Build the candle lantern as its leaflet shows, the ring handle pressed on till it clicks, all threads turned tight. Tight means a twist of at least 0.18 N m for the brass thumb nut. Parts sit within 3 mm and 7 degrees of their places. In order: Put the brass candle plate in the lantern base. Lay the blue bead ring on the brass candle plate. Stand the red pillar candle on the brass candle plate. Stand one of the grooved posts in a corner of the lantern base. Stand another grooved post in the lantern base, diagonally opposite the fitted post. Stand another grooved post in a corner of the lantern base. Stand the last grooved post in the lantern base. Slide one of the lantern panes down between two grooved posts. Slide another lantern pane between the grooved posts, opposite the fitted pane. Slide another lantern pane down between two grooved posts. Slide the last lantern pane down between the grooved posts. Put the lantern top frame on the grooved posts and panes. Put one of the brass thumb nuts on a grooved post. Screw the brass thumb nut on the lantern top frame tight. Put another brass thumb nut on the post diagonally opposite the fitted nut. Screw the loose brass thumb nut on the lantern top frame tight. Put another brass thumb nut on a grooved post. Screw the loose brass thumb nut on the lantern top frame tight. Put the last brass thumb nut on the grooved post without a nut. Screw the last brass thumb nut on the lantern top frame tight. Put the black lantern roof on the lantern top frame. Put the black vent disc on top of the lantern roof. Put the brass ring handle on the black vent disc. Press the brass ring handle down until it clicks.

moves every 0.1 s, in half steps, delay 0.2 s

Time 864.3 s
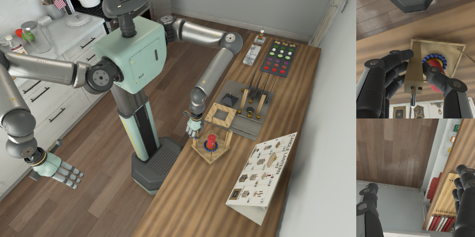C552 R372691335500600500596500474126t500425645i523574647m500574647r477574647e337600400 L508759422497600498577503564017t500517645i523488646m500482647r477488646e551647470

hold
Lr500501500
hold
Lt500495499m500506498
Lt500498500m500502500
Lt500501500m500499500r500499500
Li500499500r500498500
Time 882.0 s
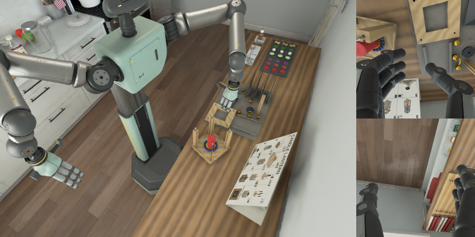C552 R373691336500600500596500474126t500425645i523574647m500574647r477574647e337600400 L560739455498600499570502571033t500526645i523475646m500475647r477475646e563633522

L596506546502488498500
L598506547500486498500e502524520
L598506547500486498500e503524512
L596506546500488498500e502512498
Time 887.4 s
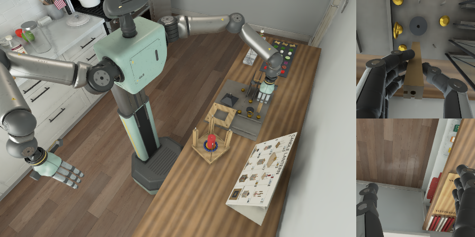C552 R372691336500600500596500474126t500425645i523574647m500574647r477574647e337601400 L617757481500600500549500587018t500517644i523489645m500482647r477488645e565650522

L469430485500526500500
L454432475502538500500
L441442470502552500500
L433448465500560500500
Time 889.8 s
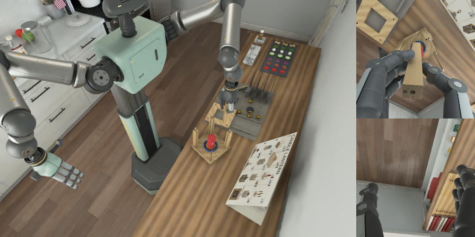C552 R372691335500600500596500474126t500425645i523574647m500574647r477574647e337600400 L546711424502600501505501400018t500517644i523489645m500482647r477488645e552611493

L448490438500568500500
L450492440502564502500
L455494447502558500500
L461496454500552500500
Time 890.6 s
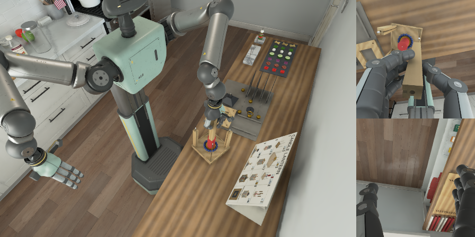C552 R372691335500600500596500474126t500425645i523574647m500574647r477574647e337600400 L526708399503600502424503435018t500517644i523489645m500482647r477488645e534606467

L500498504500500500500
L500500504
hold
hold
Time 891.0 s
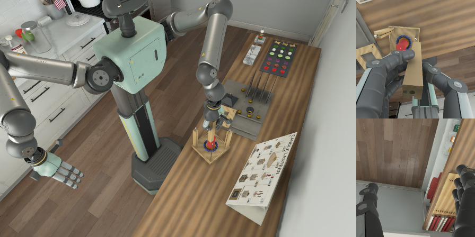C552 R372691336500600500596500474126t500425645i523574647m500574647r477574647e337600400 L525708398502600501422502438018t500517644i523489645m500482647r477488645e534606467

hold
L499498506
Lm500509497r500501500
hold
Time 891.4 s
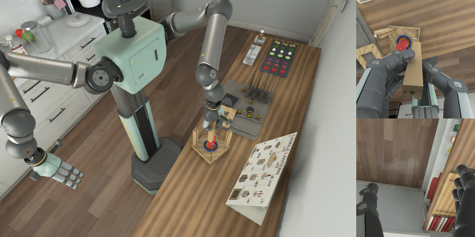C552 R372691335500600500596500474126t500425645i523574647m500574647r477574647e337600400 L525708398502600502422503438018t500517644i523489645m500482647r477488645e534607467

hold
L500498504
hold
L502500502
L506504497
L511508495
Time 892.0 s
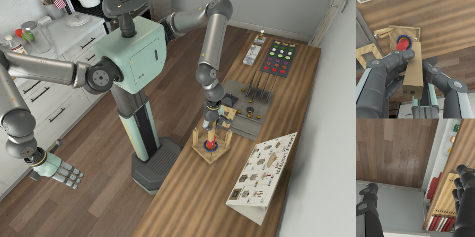C552 R372691335500600500596500474126t500425645i523574647m500574647r477574647e337600400 L525708398502600502422503438017t500517644i523489645m500482647r477488645e534606467

L511508493502502498500
L509508495
L506510497
L504506500
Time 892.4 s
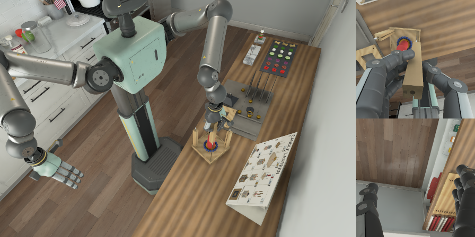C552 R372691335500600500596500474126t500425645i523574647m500574647r477574647e337600400 L527709396502600502421503438017t500517644i523489645m500482647r477488645e533608465

L502502504
hold
hold
hold
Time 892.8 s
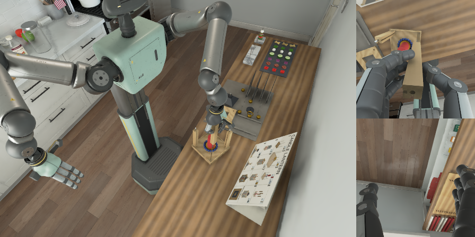C552 R372691335500600500596500474126t500425645i523574647m500574647r477574647e337600400 L528711396503600503421504439017t500517644i523489645m500482647r477488645e533609464

L498502502
L498506502
L498508504
L500506504
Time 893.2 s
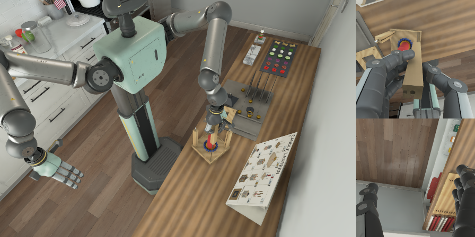C552 R372691335500600500596500474126t500425645i523574647m500574647r477574647e337600400 L528712396503600503421504438017t500517644i523489645m500482647r477488645e533609464

L500508504
L500508504e497502494
L500506504e494498495
L500500504e496500496
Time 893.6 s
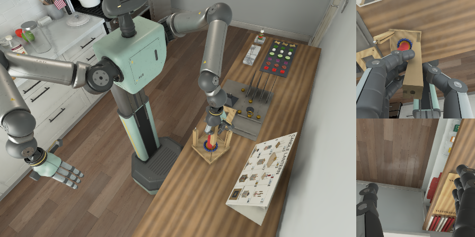C552 R372691335500600500596500474126t500425645i523574647m500574647r477574647e337600400 L528714396503600503421504438017t500517644i523489645m500482647r477488645e533610463

hold
hold
L500514504
L500532504
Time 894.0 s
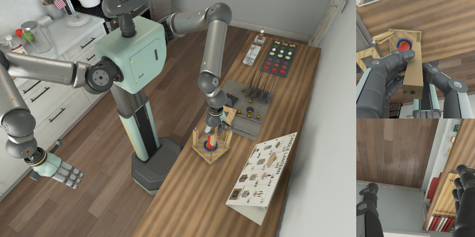C552 R372691335500600500596500474126t500425645i523574647m500574647r477574647e337600400 L528714396503600503421504439017t500517644i523489645m500482647r477488645e533610463

L500552504
L500568504
L500578504
L500582504
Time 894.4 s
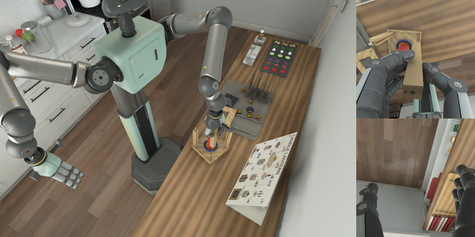C552 R372691335500600500596500474126t500425645i523574647m500574647r477574647e337600400 L528721396503600503421504439017t500517644i523489645m500482647r477488645e534614461

L500582504
L500582504
L500578504
L500574504e505564486
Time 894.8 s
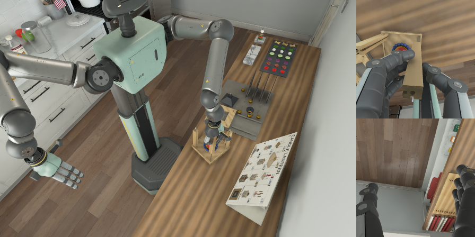C552 R372691335500600500596500474126t500425645i523574647m500574647r477574647e337600400 L528739396503600503421504438017t500517644i523489645m500482647r477488645e536625457

L498564504e507564491
L500548504
L499532506
L500520504e502526498
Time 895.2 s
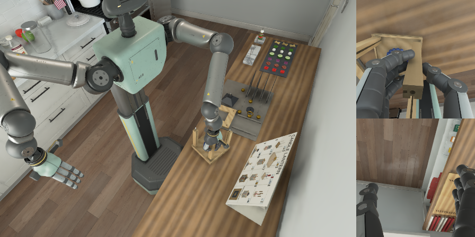C552 R372691335500600500596500474126t500425645i523574647m500574647r477574647e337600400 L528755396503600503421504438017t500517644i523489645m500482647r477488645e537638454

L498510500e504524500
L498506500e500520498
L498504498
L498502498
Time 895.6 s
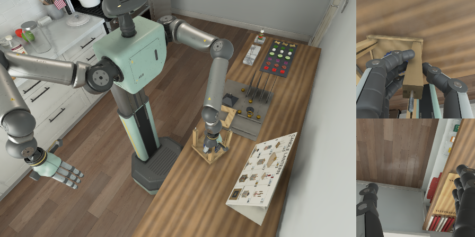C552 R372691335500600500596500474126t500425645i523574647m500574647r477574647e337600400 L528760396503600503421504438017t500517644i523489645m500482647r477488645e538644454

L498500500
Lt500497499m500510497
hold
hold
Lt500498500m500505499
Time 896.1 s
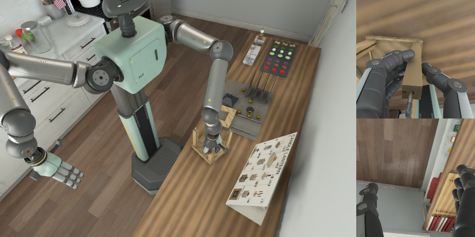C552 R372691335500600500596500474126t500425645i523574647m500574647r477574647e337600400 L528761395503600503421504438018t500517644i523489645m500481647r477488645e537645453

Lt500499500m500501500
Lt500501500i500499500m500499500r500499500
hold
Lt500502500i500498500m500500499r500498500
Lt500502500i500498500m500500499r500498500
Lt500505500i500494500m500496499r500494500
Lt500506500i500491501m500495500r500492501
Li500491501m500496500r500492501
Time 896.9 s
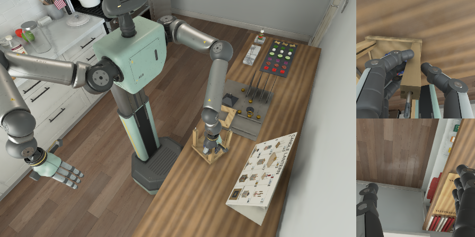C552 R372691335500600500596500474126t500425645i523574647m500574647r477574647e337600400 L527761395503600503421504438022t500518644i523488645m500478647r477487645e537645453

Lm500499500
Li500496501m500502500r500497501
Lr500498501
L500490504t500497501i500503501m500503500r500502501
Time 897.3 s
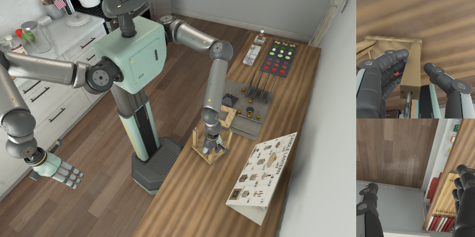C552 R372691335500600500596500474126t500425645i523574647m500574647r477574647e337600400 L527761395503600503421504438031t500523645i523479646m500474647r477479646e537645453

L500472504t500496500i500505500m500505500r500505500
L500450504t500496500m500505500
L500430504t500496500m500505500
L501418506500498500500t500498499m500501499r500501499
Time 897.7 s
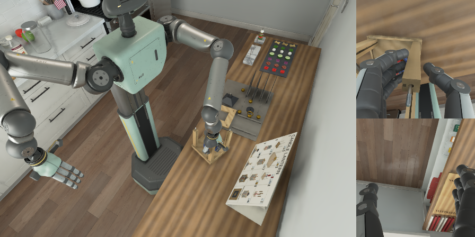C552 R372691335500600500596500474126t500425645i523574647m500574647r477574647e337600400 L527757395503600503421504438026t500522645i523481647m500478647r477481647e538643454

L505412511500496500500t500496498i500503499m500502499r500501499
L518420524500490500500t500493498i500505499m500504499r500504499
L537436546500480500500m500504499
L553458566500472502500t500502501i500499500m500500501r500499501
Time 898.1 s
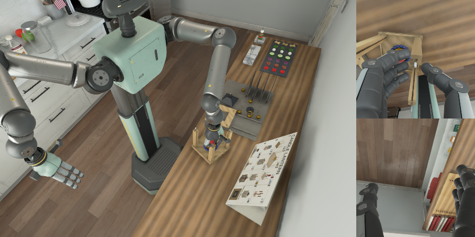C552 R372691335500600500596500474126t500425645i523574647m500574647r477574647e337600400 L528740396503600502423504437020t500518644i523483646m500481646r477483646e540632458

L566480579498466502500t500504502m500500501r500498501
L572496584498462500500m500500501
L571504586498460500500m500501500
L571506586500460500500
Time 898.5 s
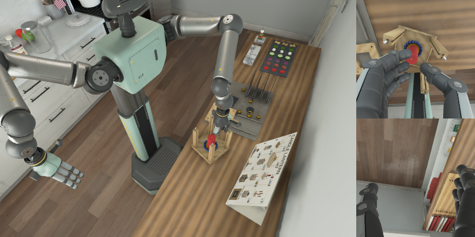C552 R372691335500600500596500474126t500425645i523574647m500574647r477574647e337600400 L540733410502600502438503421017t500517644i523484646m500482647r477484646e549626472

L569508586500462500500e532504578
L569508586498462500500e526502579
L570506584498462500500
L571506586500460500500
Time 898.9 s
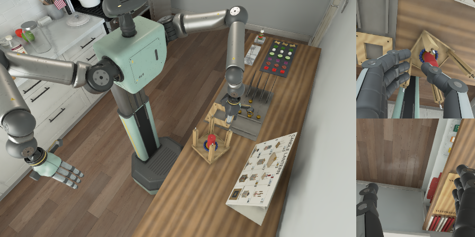C552 R372691335500600500596500474126t500425645i523574647m500574647r477574647e337600400 L556734428502600502464502407018t500518645i523483646m500483647r477483646e558627490

L571506586500460500500
L573506586498460500500
L569506586498462500500
L569508586500462500500
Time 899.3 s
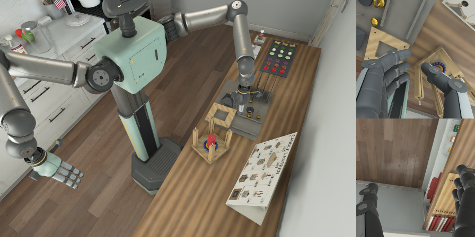C552 R372691336500600500596500474126t500425645i523574647m500574647r477574647e337600400 L571736446501600501493501400018t500518645i523483646m500483647r477483646e562629508

L569508586500462500500
L570506584498462500500
L571506586498460500500e498526558
L569508586500462500500
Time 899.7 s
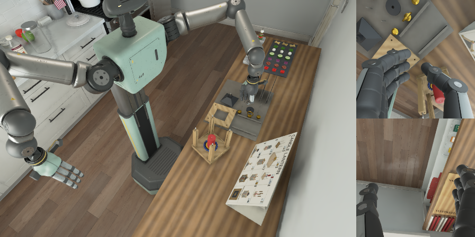C552 R372691336500600500596500474126t500425645i523574647m500574647r477574647e337600400 L586738464501600501521501402018t500518645i523483646m500483647r477483646e563633524

L571508586500462500500
L572506584500460500500
L570506584500460500500
L568506582500462498500
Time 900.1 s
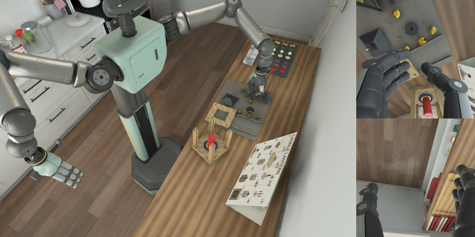C552 R372691336500600500596500474126t500425645i523574647m500574647r477574647e337600400 L604740484500600500552500415018t500518645i523483646m500483647r477483646e562639537

L568506582500462498500
L564506577500464500500
L555504568498468500500
L544502555500476498500
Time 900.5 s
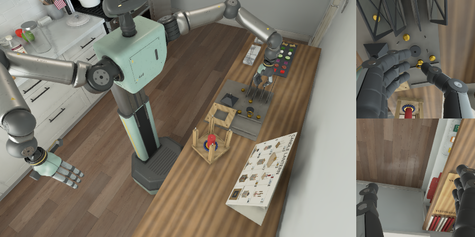C552 R372691336500600500596500474126t500425645i523574647m500574647r477574647e337600400 L617741500500600500572500431018t500518645i523483646m500483647r477483646e561641540

L530500537500484498500
L516500520500490500500
L505500509
L498498502
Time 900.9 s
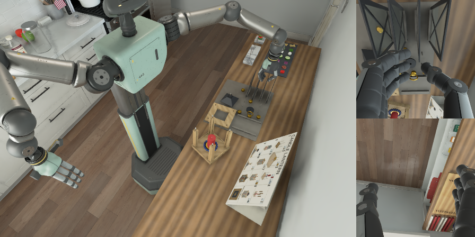C552 R373691336500600500596500474126t500425645i523574647m500574647r477574647e337600400 L626742510500600500583500444018t500518645i523483646m500483647r477483646e562644538

hold
hold
hold
hold
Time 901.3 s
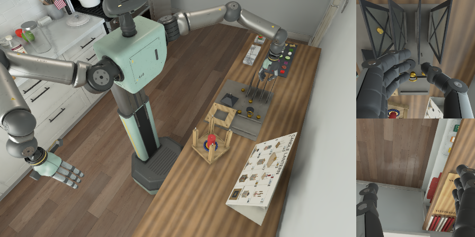C552 R372691336500600500596500474126t500425645i523574647m500574647r477574647e337600400 L626742511500600500583500444018t500518645i523483646m500483647r477483646e562644538

L498498500
L496498498
hold
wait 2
B496500504
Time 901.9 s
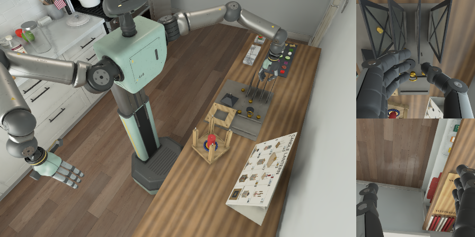C552 R372691336500600500596500474126t500425645i523574647m500574647r477574647e337600400 L626742510500600500583500444018t500518645i523483646m500483647r477483646e562644538

B484499514
B471499525
B466499529
B475499521
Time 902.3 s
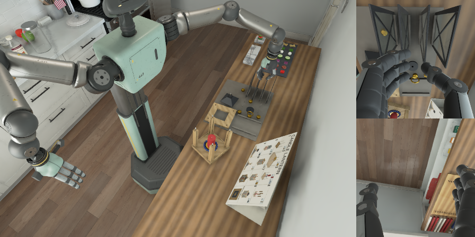C552 R375691336499600500597501478126t500425645i523574647m500574647r477574647e335600400 L621743520499600501585501447018t500518645i523483646m500483647r477483646e555644547

B489499509
hold
hold
hold
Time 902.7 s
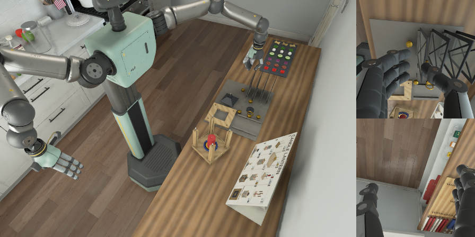C552 R370690342501600499598499481126t500425645i523574647m500574647r477574647e333600401 L610741536501600499587499451018t500518645i523483646m500483647r477483646e546644556

hold
hold
hold
hold
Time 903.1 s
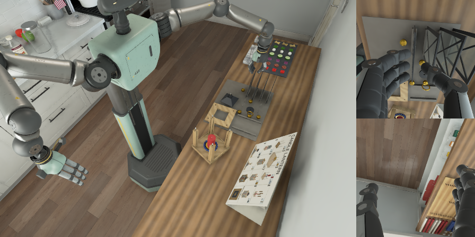C552 R375691338499600500598501481126t500425645i523574647m500574647r477574647e334600400 L614743531499600500587501451018t500518645i523483646m500483647r477483646e547644555

hold
hold
R502502496 L507502495
L504500498
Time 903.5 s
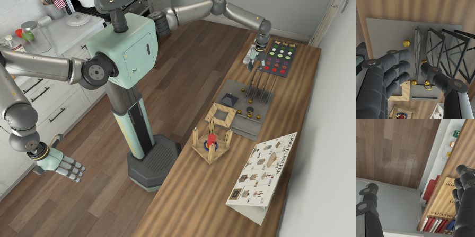C552 R373690340500600500598500481126t500425645i523574647m500574647r477574647e333600400 L613742533500600500587500451018t500518645i523483646m500483647r477483646e547644555

hold
L495496506
hold
hold
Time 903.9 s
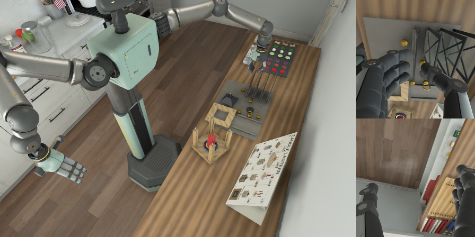C552 R374691339500600500598500481126t500425645i523574647m500574647r477574647e333600400 L614743532500600500587500451018t500518645i523483646m500483647r477483646e548644554

R500500498 L500500498502498500500
hold
L498506500
L496520502
